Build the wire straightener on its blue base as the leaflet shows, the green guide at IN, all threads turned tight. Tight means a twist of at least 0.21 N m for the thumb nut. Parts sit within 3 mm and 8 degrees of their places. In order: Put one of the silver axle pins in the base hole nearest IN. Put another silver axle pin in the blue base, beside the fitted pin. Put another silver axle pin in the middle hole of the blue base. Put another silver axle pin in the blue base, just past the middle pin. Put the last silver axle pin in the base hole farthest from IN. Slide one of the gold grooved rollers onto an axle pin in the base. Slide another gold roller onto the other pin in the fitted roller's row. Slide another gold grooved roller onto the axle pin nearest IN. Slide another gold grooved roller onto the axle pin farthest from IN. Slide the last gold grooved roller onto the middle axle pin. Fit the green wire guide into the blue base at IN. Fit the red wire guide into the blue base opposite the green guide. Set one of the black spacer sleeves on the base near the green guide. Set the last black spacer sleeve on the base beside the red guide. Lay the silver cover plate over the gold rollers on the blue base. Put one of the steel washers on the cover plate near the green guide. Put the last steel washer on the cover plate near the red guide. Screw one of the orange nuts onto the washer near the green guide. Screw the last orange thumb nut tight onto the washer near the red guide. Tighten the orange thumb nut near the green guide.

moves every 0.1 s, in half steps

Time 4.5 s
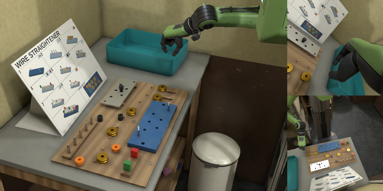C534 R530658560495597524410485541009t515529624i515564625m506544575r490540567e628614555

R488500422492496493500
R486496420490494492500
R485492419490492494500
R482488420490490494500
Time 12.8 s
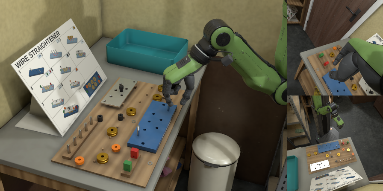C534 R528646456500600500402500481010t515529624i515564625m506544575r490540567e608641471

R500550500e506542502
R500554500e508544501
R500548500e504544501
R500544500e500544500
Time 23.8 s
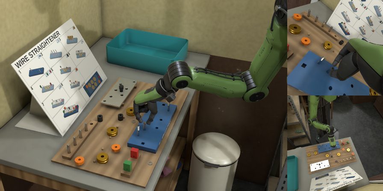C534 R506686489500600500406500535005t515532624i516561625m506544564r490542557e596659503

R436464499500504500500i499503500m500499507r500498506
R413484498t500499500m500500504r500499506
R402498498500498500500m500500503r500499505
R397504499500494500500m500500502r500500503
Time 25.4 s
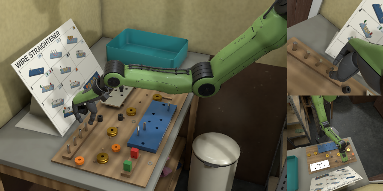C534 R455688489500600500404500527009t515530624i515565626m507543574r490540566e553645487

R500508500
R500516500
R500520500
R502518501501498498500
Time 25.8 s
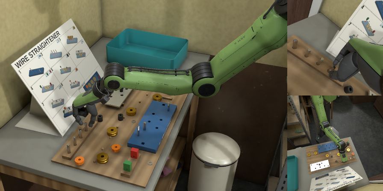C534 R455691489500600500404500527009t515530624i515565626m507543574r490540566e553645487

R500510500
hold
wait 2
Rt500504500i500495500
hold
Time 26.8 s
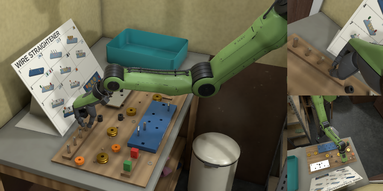C534 R455692489500600500404500526000t515535625i516557626m507543574r490540566e552645487

Rt501503499i501495498
Rt501508497i501491496m500501498r500500498
Rt502513495i502487494m500500497r500500497
Ri502488495m500500497
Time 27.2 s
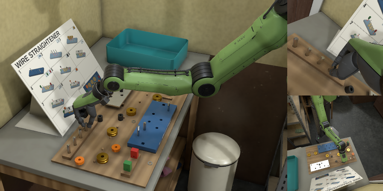C534 R455692489501600500404500526000t515535624i516555625m507544572r490540564e552645487

Rt501513496i502487496m500500497r500500497
Ri502487495m500500497r500500497
Rm500500497
Rm500500497r500501497
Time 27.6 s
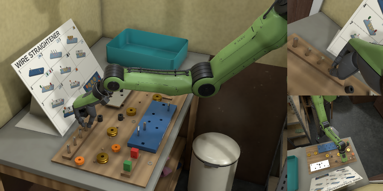C534 R455692489500600500404500526000t515536624i516555626m507544569r490540560e552645487

hold
R503488499m500500497r500501497
R504466500499502502500
R521454502499506502500m500500497r500501498
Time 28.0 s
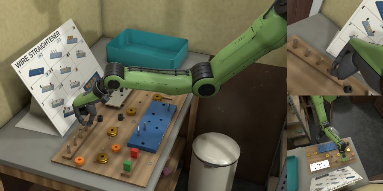C534 R456689489500600500404500527000t515536624i516555625m507544565r490541557e553645487

R549456502500508500500
R576466504501508498500
R595478505501508498500m500501499r500501499
R603486506500510500500
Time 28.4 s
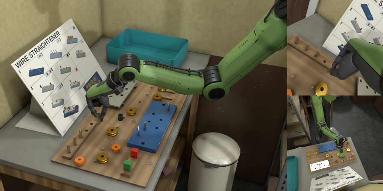C534 R469682490500600500405500532000t515536624i516555625m507544563r490543556e564652492

R606488505500510500500
R604486504501510498500
R604488504499510497500
R603488506501510498500
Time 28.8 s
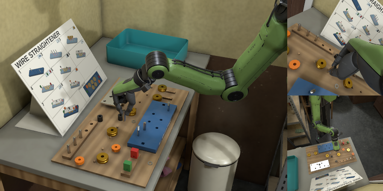C534 R491679491499600500408500539000t515536624i516555625m507545563r490543555e581657499

R604490504501508498500
R595504505
R580528503500500500500
R561542503500496500500
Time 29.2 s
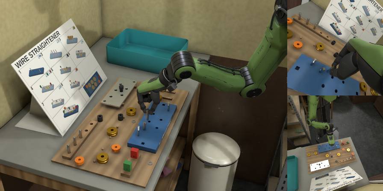C534 R510680492499600500409499542000t515536624i516555625m507545563r490543555e598658507

R545544500499494497500
R529532498501494498500
R511516498
hold
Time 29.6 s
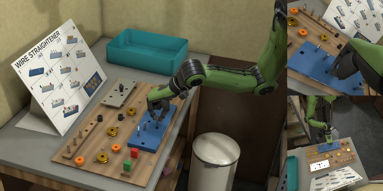C534 R517687492500600500408500538000t515536624i516555625m507545563r490543555e607657509

hold
hold
R501502498500500500500
hold
R501504498
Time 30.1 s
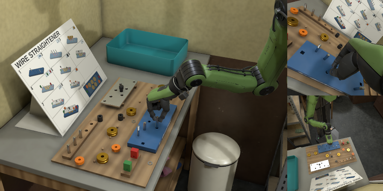C534 R517687492500600500408500538000t515536624i516555625m507545563r490543555e607657509

R500504500500498500500
R500504500
R500504500
R500504500
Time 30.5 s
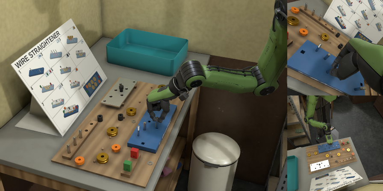C534 R517688492500600500407500537000t515536624i516555625m507545563r490543555e607657509

R500504500
R500504500
R501504498
R501504498500498500500
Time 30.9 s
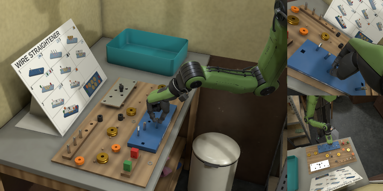C534 R517689492500600500407500537000t515536624i516555625m507545563r490543555e607658509

R500506500
R500506500
R500508500
R500508500500498500500
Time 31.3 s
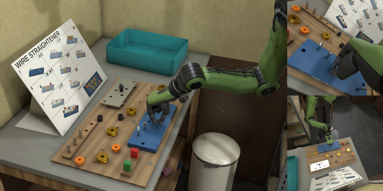C534 R517690492500600500407500536000t515536624i516555625m507545563r490543555e608658509

R500508500
R501506498
hold
hold
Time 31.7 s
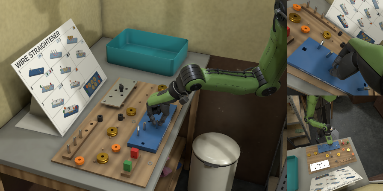C534 R517691492500600500407500536000t515536624i516555625m507545563r490543555e608658508

hold
Rt501507498i501494498
R500498500t500501500i500499500
R500496500t500498500i500501500
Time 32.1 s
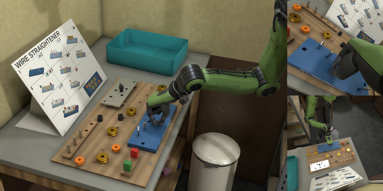C534 R517691492500600500407500536000t515535624i516556626m507545563r490543555e608658508

R498490499t500497500i500502500
R498468499500504500500t500496500i500503500
R494450498500508500500t500495500i499507500m500500502r500499503
R464450492t500497500m500497504r500499505
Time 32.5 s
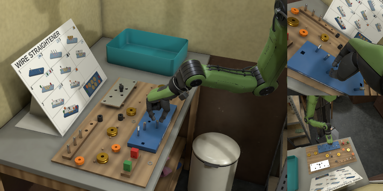C534 R516686492500600500408500538006t515531624i516560626m507545563r490543556e606658509

R430464488m500499507r500499506
R404484482500494500500m499500504r500499505
R395498478500490500500m499500503r500499505
R395502478500488500500m500500502r500499504
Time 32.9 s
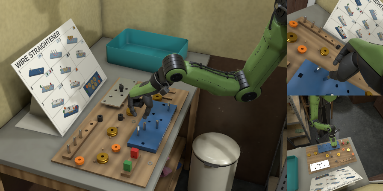C534 R499681488500600500407500536009t515529624i515564626m506543569r490541563e588659500

R395502478500488500500m500500502r500499503
R394504480499486502500m500500502
R392504479501486503500m500500502
R392504479501488503500m500500502
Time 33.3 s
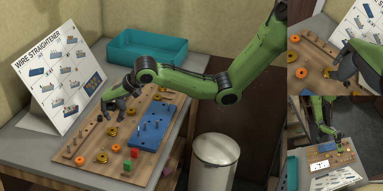C534 R477682484501600500404501527009t515529624i515564626m506543572r490540566e570655491

R394504480499488502500m500500502
R402508481499488502500
R413512485501490503500m500501502
R440524489499492502500
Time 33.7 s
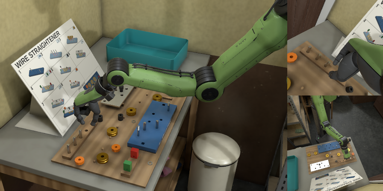C534 R457684480501600500402501519009t515529624i515564626m507543574r490540566e553646483

R465534495
R487528499499498502500
R496510500
hold
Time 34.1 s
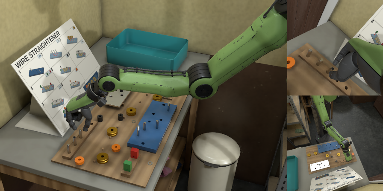C534 R452688479500600500402500517010t515529624i515564626m507544575r490540566e549643482

hold
R502508501
R501516503
R501520503
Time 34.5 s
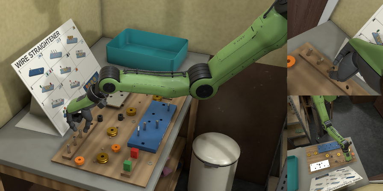C534 R452690480500600500402500517010t515529624i515564626m507544575r490540566e550643482

R500518500500498500500
R501512498
hold
R500500500500500500500
hold
Rt500504500i500494500
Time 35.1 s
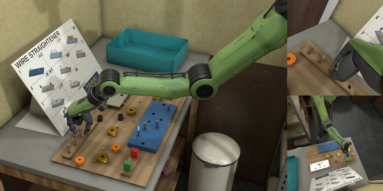C534 R452692479500600500401500517010t515529624i515564626m507544575r490540566e550643482

R500498500t500505500
Ri501493500
Rt500504500i501493500
Rt500504500i501493500
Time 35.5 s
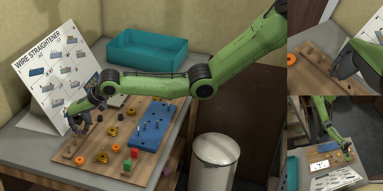C534 R452692479500600500401500517001t515534624i516557626m507544575r490540566e550643482

Rt500501500i500497499
Rt501505498i501493497m500500499r500500499
Rt501511496i502489495m500500497r500500497
Rt502516495i502488495
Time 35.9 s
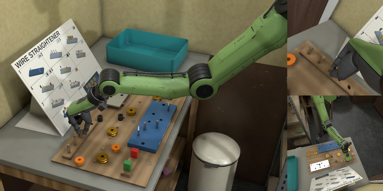C534 R452692479500600500401500517001t515533625i516554626m507544573r490540565e550643482

Ri502489495m500500497r500500497
Ri502488495m500500497r500500497
Rt501513496m500500497
Ri502486495m500500497r500500497
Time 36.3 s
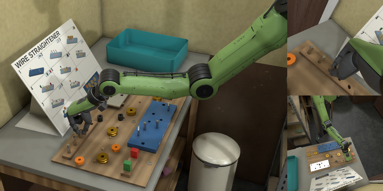C534 R452692480500600500401500517000t515535624i516555626m507544569r490540561e550643482

R500496500
R502474501t502512496m500500497r500501497
R509452504500504500500
R537452515500508500500m500500497r500501498
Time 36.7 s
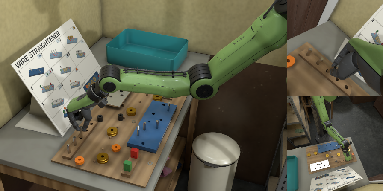C534 R453687480500600500402500518000t515535624i516555626m507544566r490541558e550644482

R571470526500514500500
R598490536500516500500m500501497r500501499
R607502540500518500500
R611508541501520498500
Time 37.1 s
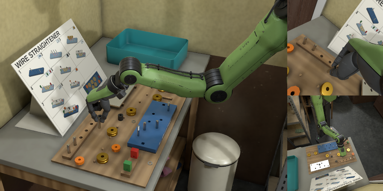C534 R470684486499600500404499528000t515535624i516555626m507545563r490542556e565653490

R609508540499522497500
R609508540501522498500
R609508540501522498500
R602508540501522498500
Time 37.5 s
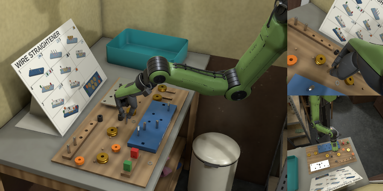C534 R492685495499600500409499542000t515535624i516555626m507545563r490542556e584657502

R593508536501520498500
R577508528501516498500
R557508520501512498500
R532506511
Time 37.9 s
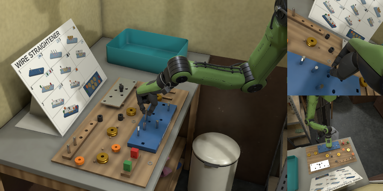C534 R509686501500600500415500552000t515535624i516555626m507545563r490542556e598656512

hold
hold
hold
hold
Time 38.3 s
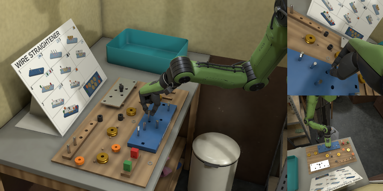C534 R510687501500600500415500553000t515535624i516555626m507545563r490542556e600655513

R500502500
R500504500
R500506500500498500500
hold
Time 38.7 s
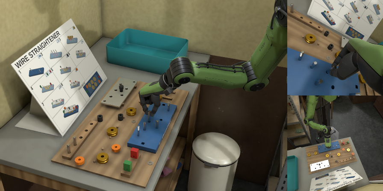C534 R510688501500600500415500552000t515535624i516555626m507545563r490542556e600655513

R501504498
hold
R500504500
R500504500
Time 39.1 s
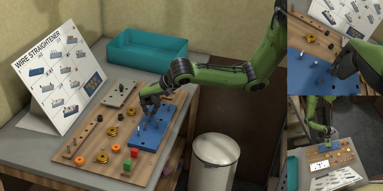C534 R510688501500600500415500552000t515535624i516555626m507545563r490542556e600656512

R500504500500498500500
R500504500
R500506500
R500506500500498500500
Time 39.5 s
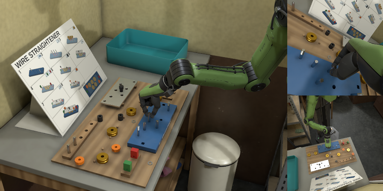C534 R510690501500600500414500551000t515535624i516555626m507545563r490542556e600656512

R500508500
R500508500500498500500
R501508498499498502500
R501506498
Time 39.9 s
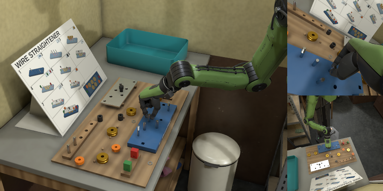C534 R510691501500600500413500550000t515535624i516555626m507545563r490542556e601656512

hold
hold
R500500500t501506498i501493498
R500498500t500499500i500499500
R500496500t500498500i500501500
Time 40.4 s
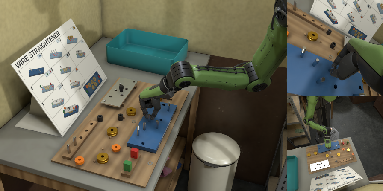C534 R510691501500600500413500550001t515535624i516556626m507545563r490542556e602656512

R500490500t500497500i500502500
R498468499500506500500t500497500i499504500
R493448495501510498500t500494500i499509499m500500502r500499502
R464448482500500500500t500496500i499507499m500497504r500499505
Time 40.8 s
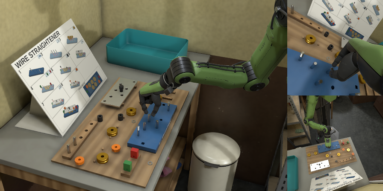C534 R510685501500600500415500553007t514530624i515560626m507545563r490542557e599655513

R431466467500488500500t501499500m500500505r500498506
R408486455500476500500m500498505r500499506
R400498448501472498500m499500507r500499505
R398502447500472500500r500500503
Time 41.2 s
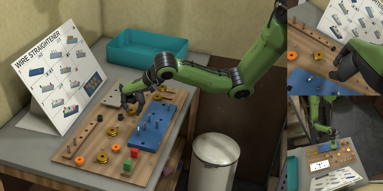C534 R493681493501600500409500541010t515529624i515565625m507543570r490540564e583657501

R400502448499474502500m500501504
R400502448499474502500
R398502447499476502500
R398504447499478502500
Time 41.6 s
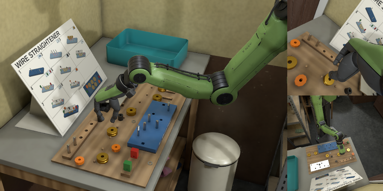C534 R472682482501600500403501524010t515529624i515565625m507543574r490540566e566654488

R399504450499478502500
R407506453501480503500
R417512459499484502500
R443528471499490502500
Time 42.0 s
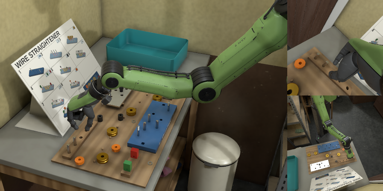C534 R453683472501600500401500510010t515529624i515565625m507544574r490540566e549643478

R468538483499494502500
R489530496
hold
hold
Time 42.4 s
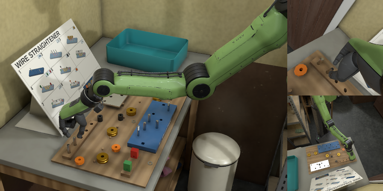C534 R448688470500600500400500508010t515529624i515565625m507544574r490540566e546640476

R502502501500500500500
hold
R500508500
R502514501
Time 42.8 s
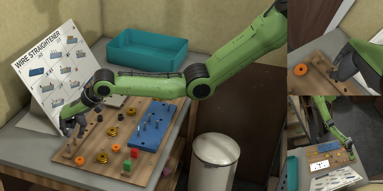C534 R449689470500600500400500508010t515529624i515565625m507544574r490540566e546640476

R502518501
R500518500
R500512500
hold
